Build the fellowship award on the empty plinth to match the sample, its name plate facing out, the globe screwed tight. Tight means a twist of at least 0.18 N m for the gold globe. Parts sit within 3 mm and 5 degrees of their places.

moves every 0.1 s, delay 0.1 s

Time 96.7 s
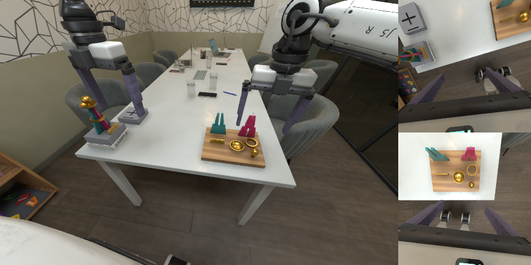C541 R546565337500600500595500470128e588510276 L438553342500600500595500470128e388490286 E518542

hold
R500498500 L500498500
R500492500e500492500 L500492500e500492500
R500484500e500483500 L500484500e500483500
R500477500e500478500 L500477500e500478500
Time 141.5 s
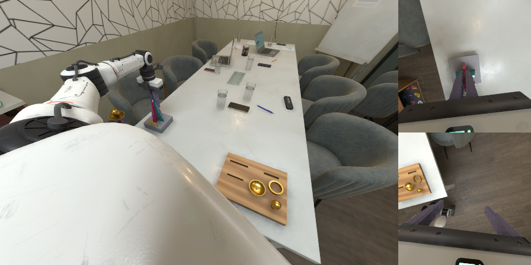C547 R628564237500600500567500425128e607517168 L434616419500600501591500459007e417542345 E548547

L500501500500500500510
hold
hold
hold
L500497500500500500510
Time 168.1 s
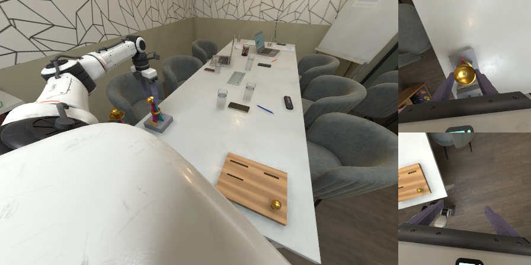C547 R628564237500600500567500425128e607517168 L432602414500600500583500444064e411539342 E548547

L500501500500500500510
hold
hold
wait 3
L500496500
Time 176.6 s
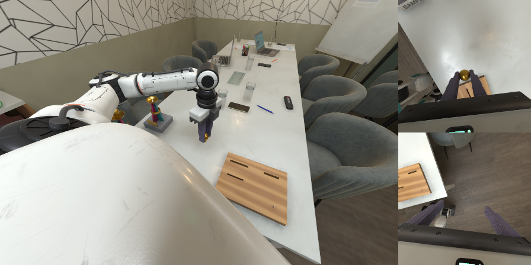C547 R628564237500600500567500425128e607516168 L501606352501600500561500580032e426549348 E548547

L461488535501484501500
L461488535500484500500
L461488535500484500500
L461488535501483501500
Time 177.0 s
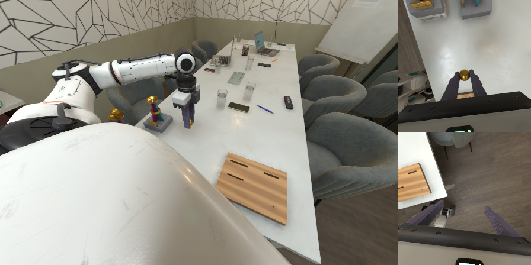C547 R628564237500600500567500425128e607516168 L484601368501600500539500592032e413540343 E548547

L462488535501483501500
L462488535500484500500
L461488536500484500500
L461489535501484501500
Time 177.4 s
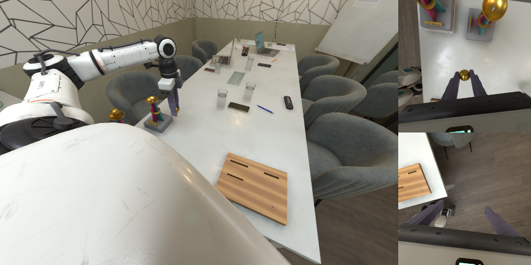C547 R628564237500600500567500425128e607516168 L467596383501600500514500599032e406534339 E548547

L461489535501484501500
L461489536501484500500
L461491536501483500500
L462494536501483501500
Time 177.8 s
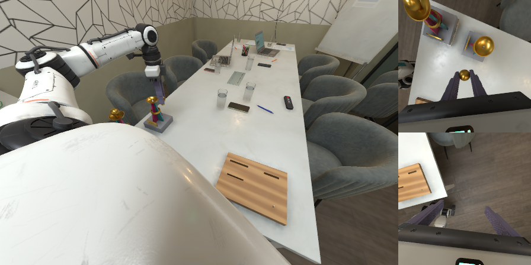C547 R628564237500600500567500425128e607516168 L449591399501600500489500599032e405533338 E548547

L464498534501485501500
L473505525501489501500
L483510515501493502500
L492508508
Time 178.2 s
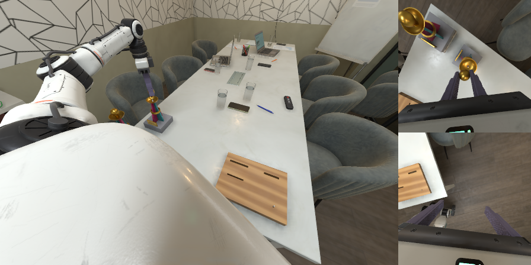C547 R628564237500600500567500425128e607516168 L434590412501600500467501595032e411537342 E548547

L499505503
L501504500500500500500
hold
L500501500
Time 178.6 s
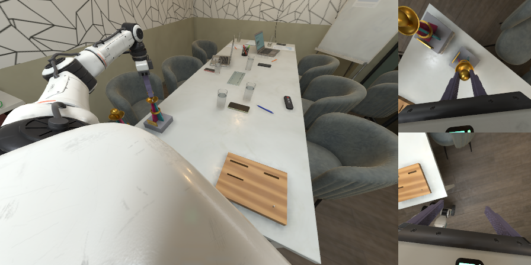C547 R628564237500600500567500425128e607516168 L432593414500600501465499594032e412538343 E548547

L500501500
L500501500
L500501500
hold
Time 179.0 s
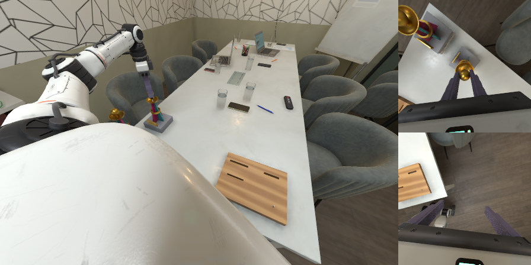C547 R628564237500600500567500425128e607516168 L432593414500600501465499594032e412538343 E548547

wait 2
L500500500
L501501500
L501503501
L501504500
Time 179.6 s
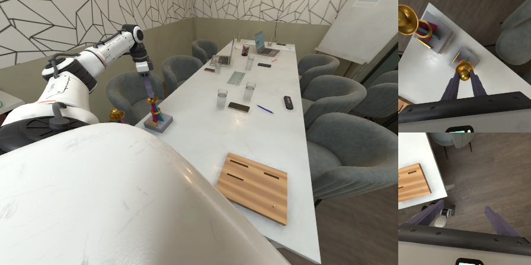C547 R628564237500600500567500425128e607516168 L432594414500600501465499594032e412538343 E548547

L500505500
L499505500
L500505500
L500504500
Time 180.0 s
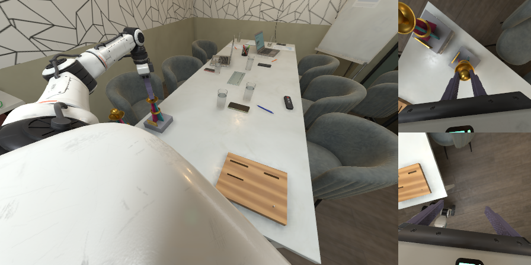C547 R628564237500600500567500425128e607516168 L432596414500600500465500594032e412538342 E548547

L500503500
hold
L500501500
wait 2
L500501500500510500504
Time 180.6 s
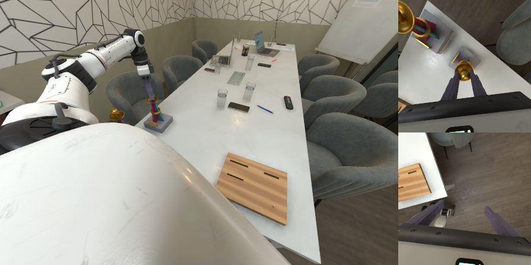C547 R628564237500600500567500425128e607516168 L432597415500600501465499594032e411538342 E548547

L500502500500529500500
L500502500500543500500
L500502501500547500500
L500502501500547501500
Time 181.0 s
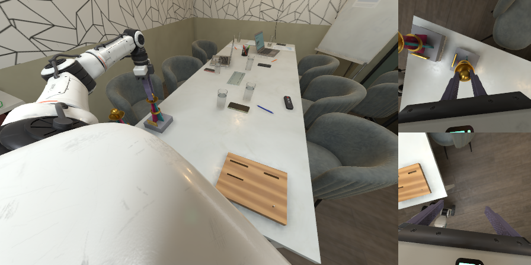C546 R628564237500600500567500425128e607516168 L432597414500600501502499600032e411538342 E548547

L500502501500547501500
L500502501500547500500
L500501501500547500500
L500502501500547501500
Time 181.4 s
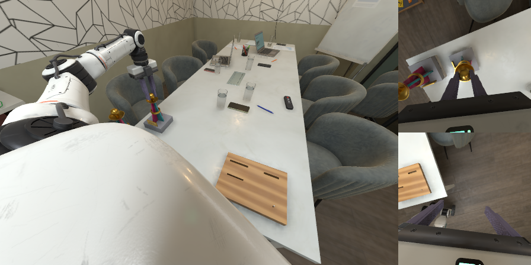C546 R628564237500600500567500425128e607516168 L432597414500600500567500574032e411538343 E548547

L501502501501547501500
L501502501501547500500
L500502501500547500500
L500502501500547500500
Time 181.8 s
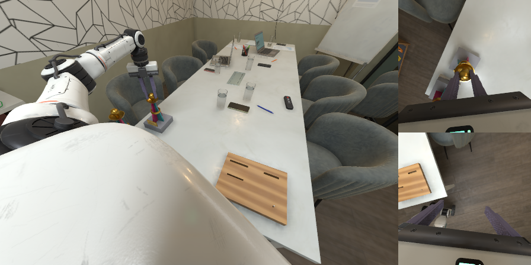C546 R628564237500600500567500425128e607516168 L432597414500600501599500512032e411538342 E548547

L500502501500547500500
L500502501500547501500
L501501501500547501500
L500502501500547501500
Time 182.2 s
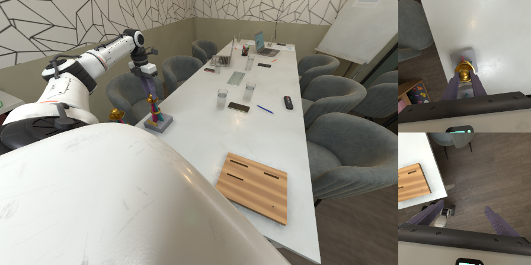C546 R628564237500600500567500425128e607516168 L432597414500600500582500443032e411538342 E548547

L500502501501547500500
L500501501501547500500
L500501501501547500500
L500502502501546501500
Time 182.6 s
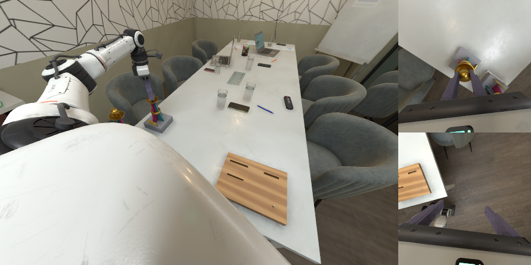C546 R628564237500600500567500425128e607516168 L432597414500600500516500401032e411538342 E548547

L501502502501546501500
L501501502501547500500
L500501502501547500500
L500502501501547500500
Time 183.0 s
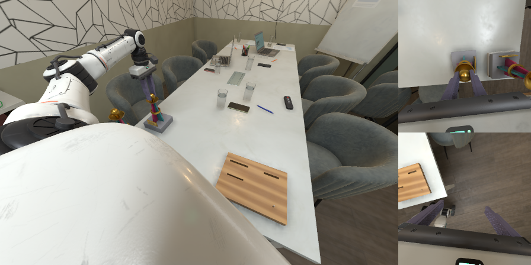C546 R628564237500600500567500425128e607516168 L432597414500600500455500411032e411539343 E548547

L501502501501547500500
L501501501500547500500
L501501501500547500500
L501502501500544499500
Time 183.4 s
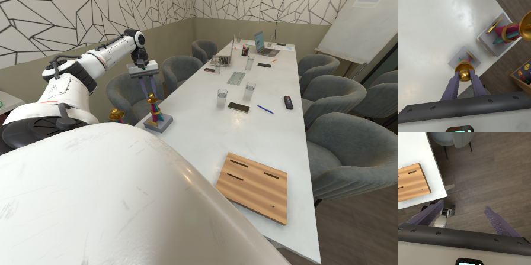C546 R628564237500600500567500425128e607516168 L432597414499600501407499462032e411539342 E548547

L501502501500529499500
hold
hold
hold
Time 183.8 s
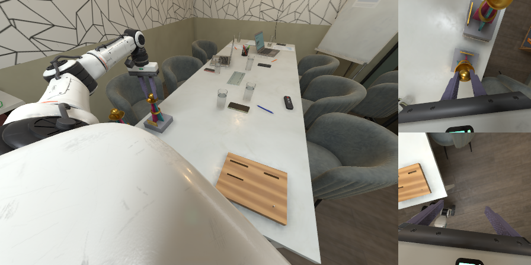C546 R628564237500600500567500425128e607516168 L432597415499600501400499505032e411539343 E548547

L500500500500500500500
hold
hold
hold
L500500500500500500512
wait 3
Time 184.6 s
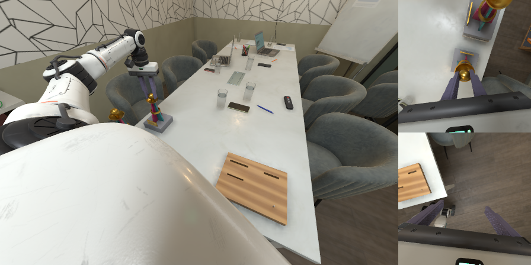C547 R628564237500600500567500425128e607516168 L432597414499600501400499505033e411539342 E548547

L500501500500493499500
L501501500500472499500
L500501500500453500500
L500501500500447500500
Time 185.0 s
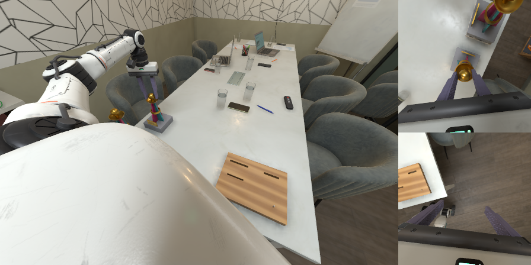C547 R628564237500600500567500425128e607516168 L432598414500600501401500486044e411539342 E548547

L500500500500446500500
L500499500500446500500
L500500500500446500500
L500500500500445500500
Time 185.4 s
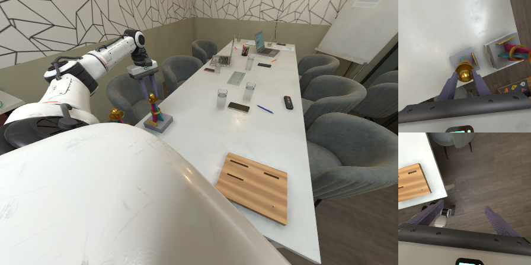C547 R628564237500600500567500425128e607516168 L432598414500600500443500418044e412539342 E548547

L500500500500445500500
L500500500500446500500
L500500500500446499500
L500500500501446499500
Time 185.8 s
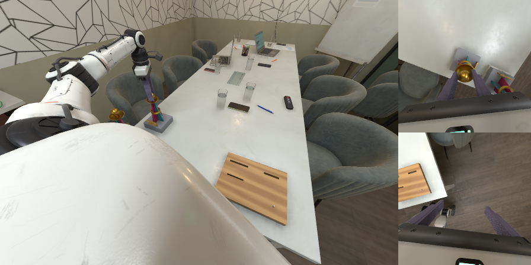C547 R628564237500600500567500425128e607516168 L432598415500600500522500403044e412540343 E548547

L500500500500450500500
L500500500500464500500
L500500500500477500500
L500499499500482500500
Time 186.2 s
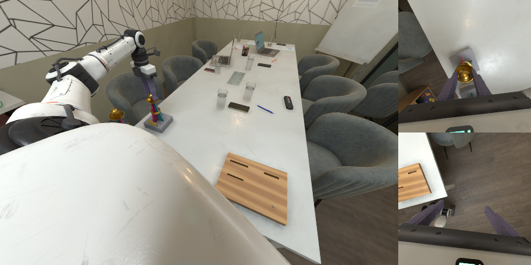C547 R628564237500600500567500425128e607516168 L432598415500600501580501441044e412540342 E548547

L500500500500482499500
L500500500500482500500
L500500500500478500500
L500500500500464500500e499496500
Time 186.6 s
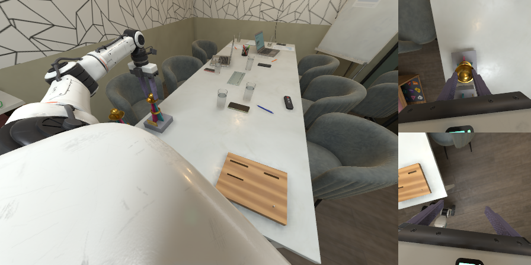C547 R628564237500600500567500425128e607516168 L432598415500600501594500466044e412540342 E548547

L500500500500452499500
L500499500500447499500
L500500500500446500500
L500500500500445500500
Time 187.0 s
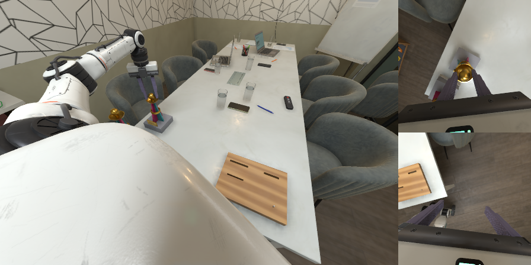C547 R628564237500600500567500425128e607516168 L432598415500600501595500531044e411539342 E548547

L500500500500445499500
L500500500500446499500
L500500500500446500500
L500500500500446500500
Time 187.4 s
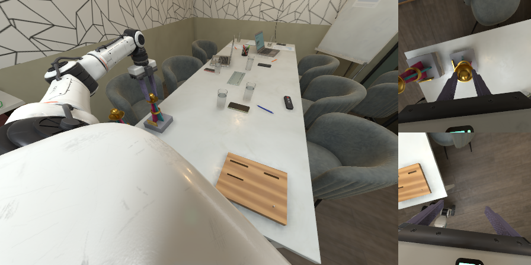C547 R628564237500600500567500425128e607516168 L432598415500600501541499591044e412540342 E548547

L500500500500446499500
L500500500500446499500
L500500500500452500500
L500500500500473500500
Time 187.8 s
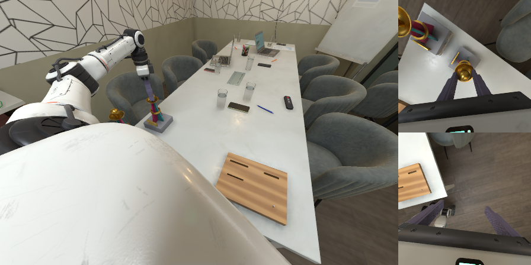C547 R628564237500600500567500425128e607516168 L432598415500600500460500592044e412540343 E548547

hold
hold
L500500500500500500482
hold
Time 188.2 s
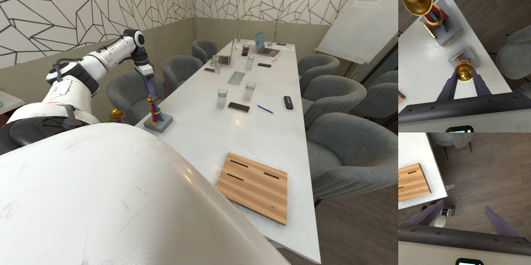C547 R628564237500600500567500425128e607516168 L432597414500600500439500580044e412540343 E548547

hold
hold
hold
hold
L500500500500507500500
